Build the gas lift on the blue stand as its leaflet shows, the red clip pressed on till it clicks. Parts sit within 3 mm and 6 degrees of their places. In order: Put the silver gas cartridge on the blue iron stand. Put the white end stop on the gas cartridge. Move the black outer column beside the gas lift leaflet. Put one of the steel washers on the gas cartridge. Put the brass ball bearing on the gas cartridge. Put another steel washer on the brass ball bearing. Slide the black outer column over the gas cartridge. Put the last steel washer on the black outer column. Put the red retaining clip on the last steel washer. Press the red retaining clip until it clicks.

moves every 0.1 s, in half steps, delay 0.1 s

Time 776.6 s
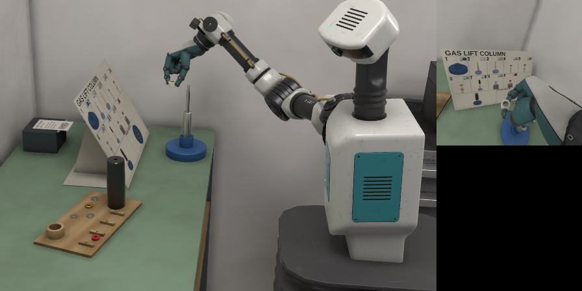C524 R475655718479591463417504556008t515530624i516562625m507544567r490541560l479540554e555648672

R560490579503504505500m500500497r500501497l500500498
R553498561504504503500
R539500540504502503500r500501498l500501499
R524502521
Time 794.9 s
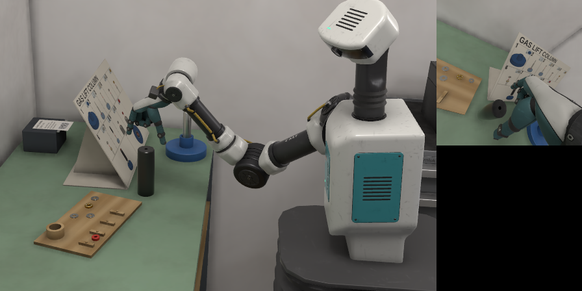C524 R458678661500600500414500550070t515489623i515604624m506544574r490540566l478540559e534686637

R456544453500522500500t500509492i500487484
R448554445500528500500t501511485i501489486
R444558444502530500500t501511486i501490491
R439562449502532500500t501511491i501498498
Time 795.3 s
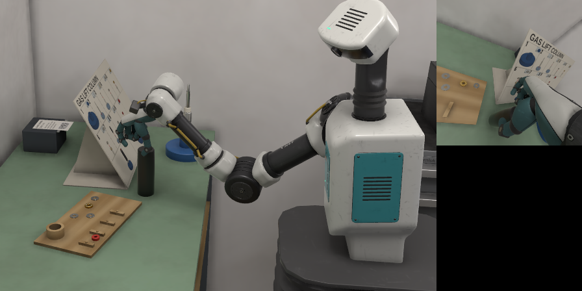C524 R451685653500600499420501560038t515509618i515579613m506544574r490540566l478540559e527690621

R437566459502534500500i500497499
R438566472500536500500t500502499i501495499
R440564484500536500500t500500499i500496500
R446556496502534502500t500502500
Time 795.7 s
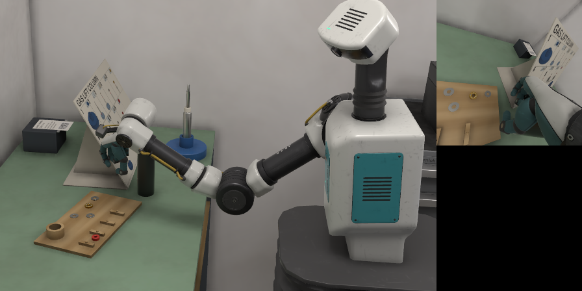C524 R436700644500600499438501579022t517521607i517572607m506544574r490540566l478540559e520688606

R455548499502530502500t500501500i500499500
R467536502502522502500t500506499i501494498m500500498r500500498l500500499
R479524502500514500500t500501500i500501500m500500501r499500500l500499500
R492510500500508500500i500502501m500500501r500500501
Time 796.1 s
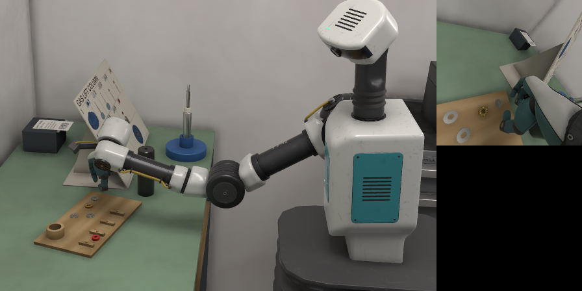C524 R427710644500600500455500589019t516522606i517570607m506544574r490540566l478540559e514681602

R498500498
hold
hold
hold
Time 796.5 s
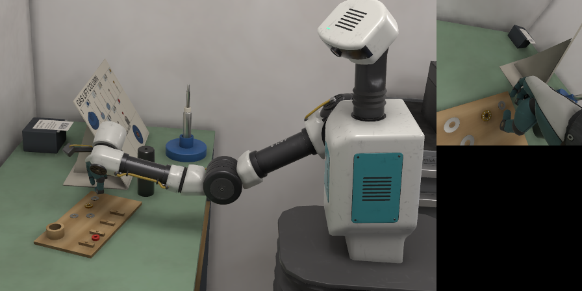C524 R425713644500600500459500591019t516523606i517570608m506544574r490540566l478539559e512679602

R502510500
R502524502
R501534504
R502532502
R502528500
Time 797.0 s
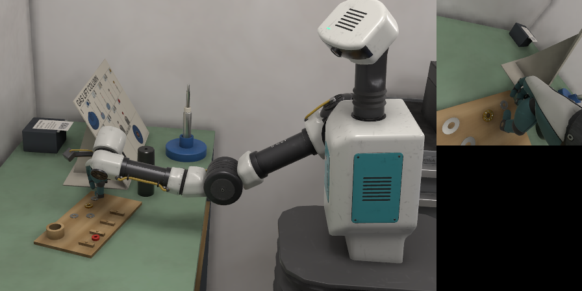C524 R425717644500600500459500591019t516523606i517570608m506544574r490540566l478539559e513680602

R502522498
R502512498
hold
R502504498500498500500
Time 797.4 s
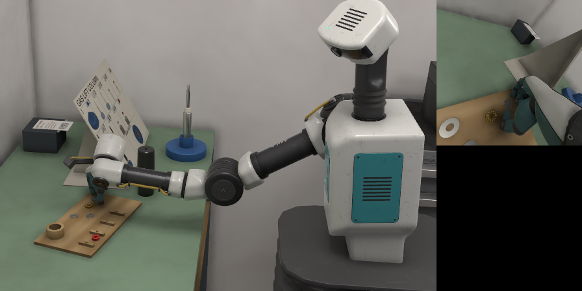C524 R425722645499600500459500591018t516523606i517570607m506544574r490540566l478539559e513681602

Ri499501501
hold
Rt501505500i500496501
hold
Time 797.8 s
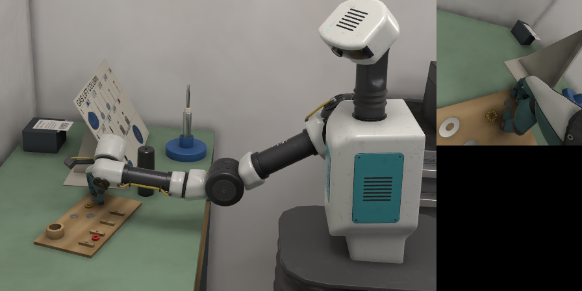C524 R425722645499600500459500591018t516523606i517570607m506544574r490540566l478539559e514681602

hold
Ri500496501
R505504495t500502501i500496501
Ri500496501
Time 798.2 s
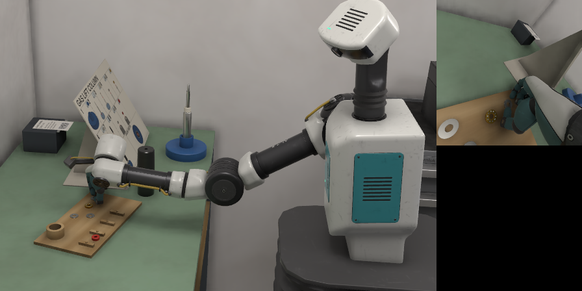C524 R425722645499600500459500591011t517528606i518565607m506544574r490540566l478539559e513681602

Rt500503500i500496500
Rt500503500i500495500
Rt500503500
Rt500500499i500499500r500500499
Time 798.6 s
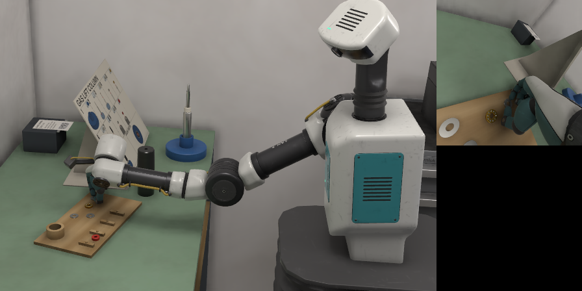C524 R425722645499600500459499591008t517530606i518562608m506544574r490540566l478539559e514681602

Rt501503498i501497498m500500498r500500498l501501499
Rt501505497i501495497m500500497r500500497l501501497
Ri501495498m500500497r500500497
Rt500504498m500500497r500500497l501500497
Rm500500497r500500497
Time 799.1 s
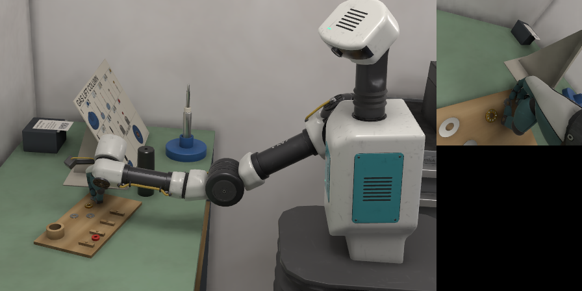C524 R425722645499600500459500591007t518531606i518562607m506544572r490540563l479540557e514681602

Rm500500497r500500497l500500498
hold
Rm500500497r500500497l500500498
R503496496
R503484496m500500497r499501498l500501498
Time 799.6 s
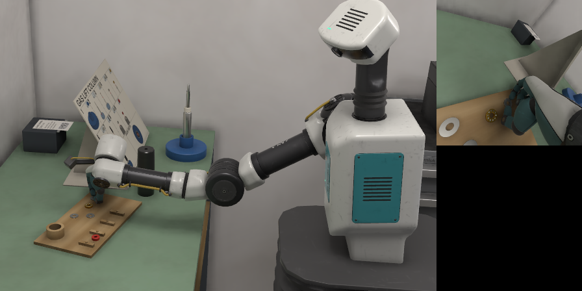C524 R425722645499600500459500591007t518531606i518562607m506544567r491540559l479540554e514681602

R505470497
R509456498502500500500m500501498r500501499
R521446498504498501500
R533434500504496501500m500501498r500501499l500501499
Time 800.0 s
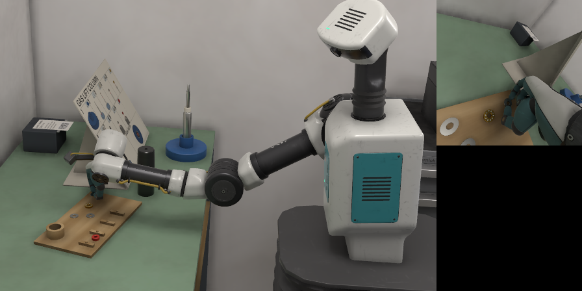C524 R425718645499600500459500591007t518531606i518562607m506544564r490541557l479541552e514681602

R546420507504496499500
R556408517504496499500
R561408534504494499500i501494497r500501499
R561412555502494498500
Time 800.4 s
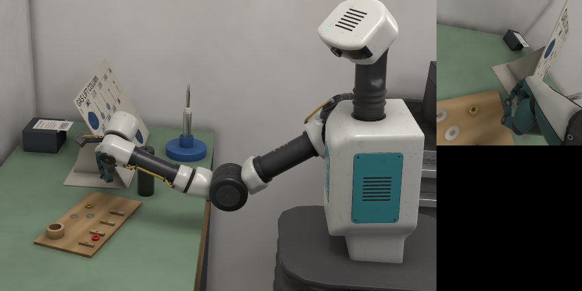C524 R433703646499600503456497590008t518531606i518562607m506545562r490542556l478542551e517685603

R557422572502494498500
R553430584500494498500
R552436590
R551440592498496500500
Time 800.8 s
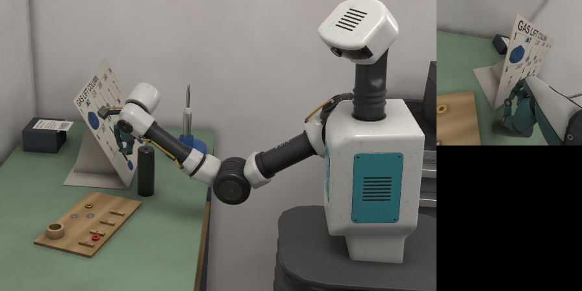C524 R444688660500600504452496588008t518531606i518562607m506545562r490543556l478542551e520685615

R552446590498496500500
R555446594498494498500
R555448592
R555448594498496500500
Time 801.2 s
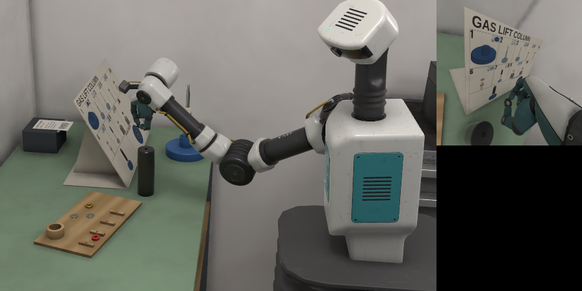C524 R455678679500600503450498586008t518531606i518562607m506545562r490543556l478542551e525680634

R555450592498494500500
R555450592500494500500
R557452593500494500500
R557452595
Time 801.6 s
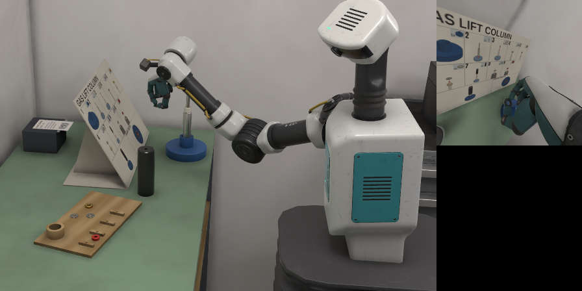C524 R465668698501600502446499584008t518531606i518562607m506545562r490543556l478542551e534672651

R559456595500496502500
R559460593500494502500
R560470591498494502500
R557482584498496502500
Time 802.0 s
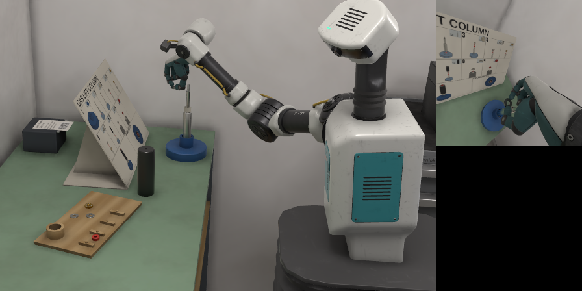C524 R477660717501600501443499582008t518531606i518562607m506545562r490543556l478542551e546661664

R547494570500496502500
R535502552
R521502530
R510500510
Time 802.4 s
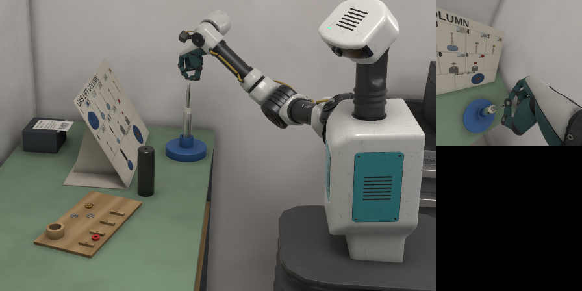C524 R486659732500600500441500581008t518531606i518562607m506545562r490543556l478542551e554654670

hold
R503496496
hold
R503498496
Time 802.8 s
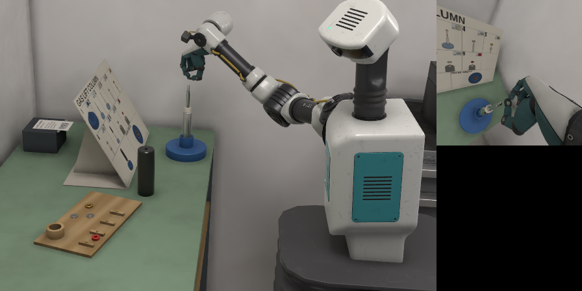C524 R487660734500600500441500581008t518531606i518562607m506545562r490543556l478542551e555654670

R498506491
R494516489
R494520489
R498522491
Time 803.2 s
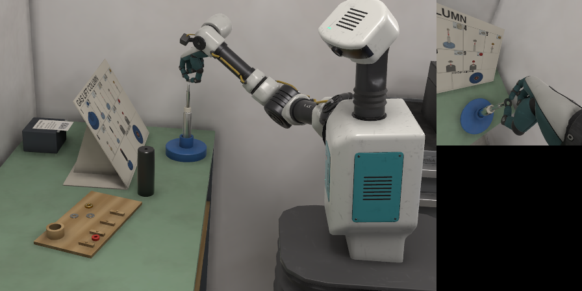C524 R486662733500600500441500581008t518531606i518562607m506545562r490543556l478542551e555655670

R501520496
R503520496
R503520496
R503518496
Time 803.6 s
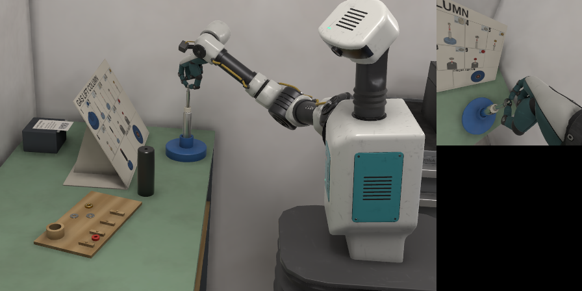C524 R486667732500600500441500581008t518531606i518562607m506545562r490543556l478542551e559656671

hold
hold
R503496496
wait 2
Rt500502499i501497499
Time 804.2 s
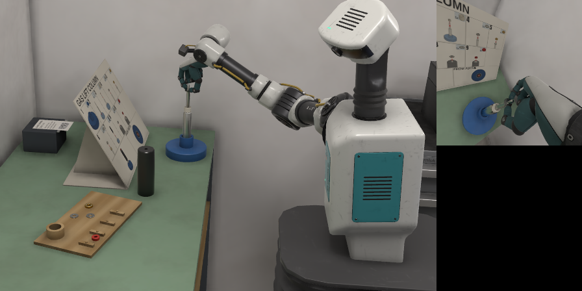C524 R486669732500600500441500581008t518531606i518562607m506545562r490543556l478542551e561656671

Rt501500500i500499500
Rt500498500i500502500
Rt499495502i499504500
Rt499496500m500500501r500500501l500500501
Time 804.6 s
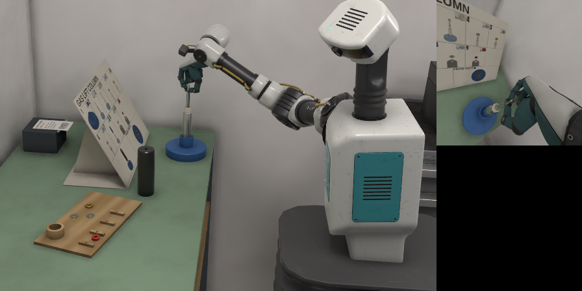C524 R486669732500600500441500581008t518531606i518562608m506545562r490543556l478542551e561656671

Ri499503500m500499505r500500503l500499504
Rm500498507r500499504l500499503
Rm500498508r500498506l501498505
R502486498t500497500i500504500m500500506r500499504l500500503
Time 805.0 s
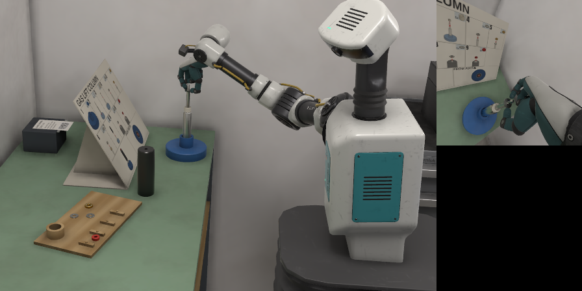C524 R486669732500600500441500581014t517527606i517567608m506544567r490542559l478541554e561656671

R502466498m500501504r499500503l500500503
R501446494r500500502l500500502
R496434487m500500502r500500502
R482448468500500498500m500500501r500500502
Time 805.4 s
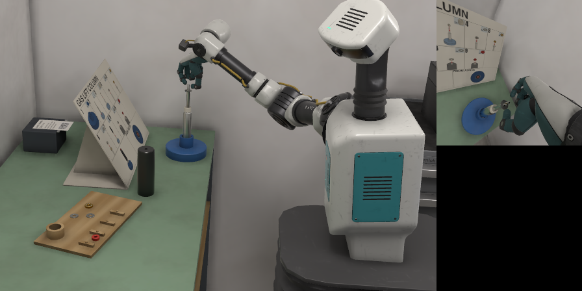C524 R485666732500600500441500581018t517524606i517570608m506544573r490541563l478540557e557656671

R461476439501502496500l501500501
R443508416501504496500r500499501
R437526406501504496500l501499501
R437534406501504496500
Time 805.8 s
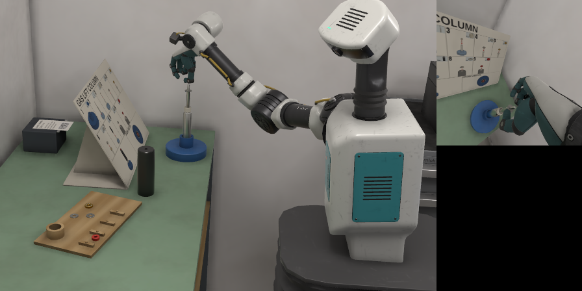C524 R478659722501600500442500581019t517524606i517571608m506544574r490541565l479540559e545658665

R441538407
R441538407500502498500
R445540406502502498500
R445540404502502498500
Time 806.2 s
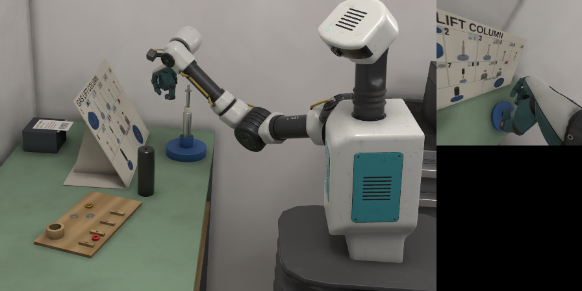C524 R467666706503600501444501583019t517524606i517571608m506544574r490540566l479539560e534668653

R447542404
R448542402500502500500
R452542403
R456542402502500502500
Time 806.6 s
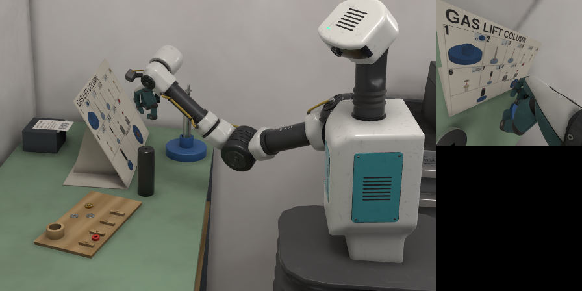C524 R454676685504600502445501583019t517524606i517571608m506544574r490540566l479539560e525676638

R458542400
R461546399
R462548401499498504500
R460552404
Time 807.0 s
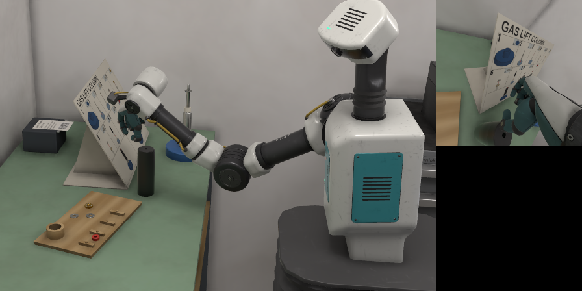C524 R445685666503600503445499584019t517524606i517571608m506544574r490540566l479539560e520682622

R456556410499498504500
R451562415500496502500
R446566422498496502500
R444564432498496502500
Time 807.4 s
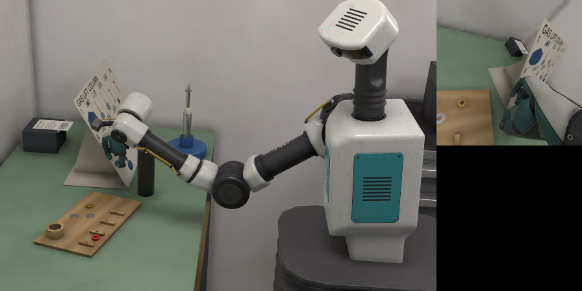C524 R436697648501600502443499582019t517524606i517571608m506544574r490540566l479539560e518686607

R444560440498496502500
R456548453498496502500
R466534463
R482520478
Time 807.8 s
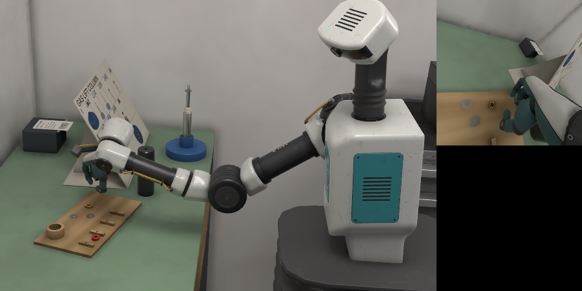C524 R425710636501600501441500581019t517524606i517571608m506544574r490540566l479539560e515683598

R492506490500500502500
hold
hold
hold
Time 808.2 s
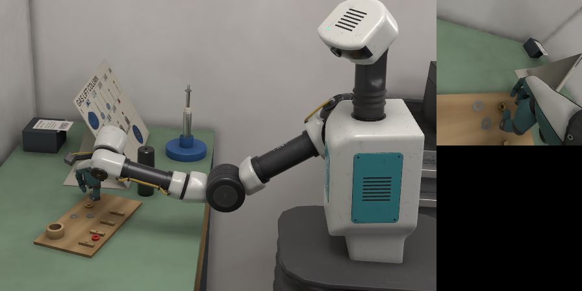C524 R422713633500600500441500581019t517524606i517571608m506544574r490540566l479539560e514682597

hold
R504510499
R504524499
R504534499
R502532498
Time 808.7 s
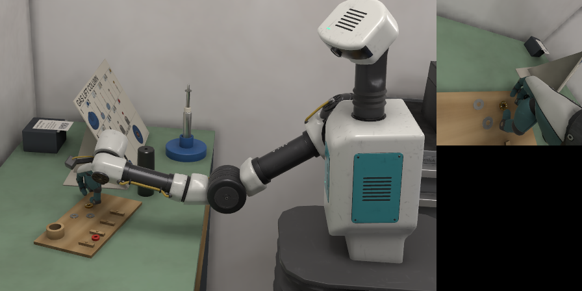C524 R423716633500600500441500581019t517524606i517571608m506544574r490540566l479539560e515683597

R502530498
R502524498
R502512498
hold
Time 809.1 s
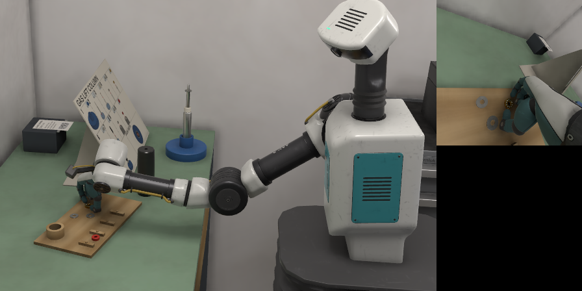C524 R423722633500600500441500581018t517524606i517570607m506544574r490540566l479539560e516684597

Ri499500501
Rt499500500
Rt500505500i500496501
hold
Ri501496501
